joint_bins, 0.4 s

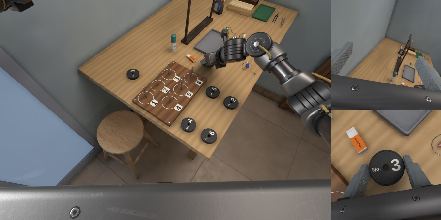R joints 53 28 -48 75 -53 -42 -99, 724 -226 44, 61 16 -78, 26 -97 0, 60. L joints 66 53 -26 136 -65 -40 -59, 575 248 458, 92 -39 -7, -38 -92 6, 110. Torso joints 726. Camera 118 -2 607, 51 -1 -86, -2 -100 0

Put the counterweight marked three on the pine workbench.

121 126 127 121 143 131 114 111 128 128 128 128 128 128 128 255 128
